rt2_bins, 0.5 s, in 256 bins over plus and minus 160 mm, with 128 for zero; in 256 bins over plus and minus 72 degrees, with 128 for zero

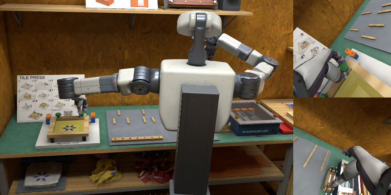R 612 -125 405, 0 0 -100, 100 0 0, 96, tips 15 -12 123, 21 106 124, 4 106 125, -13 107 122, -28 104 102. L 514 600 100, 0 0 -100, -98 22 0, 28, tips 15 -24 124, 23 -68 125, 6 -67 125, -10 -42 56, -22 -41 51. Base. Camera -1191 162 869, 93 3 -36, 4 -100 4

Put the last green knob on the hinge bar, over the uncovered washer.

0 128 128 128 128 128 128 0 128 128 128 128 128 128 128 128 128 128 128 128 128 128 128 128 128 128 128 128 74 176 127 148 134 129 117 131 128 118 131 128 128 128 128 128 128 128 128 128
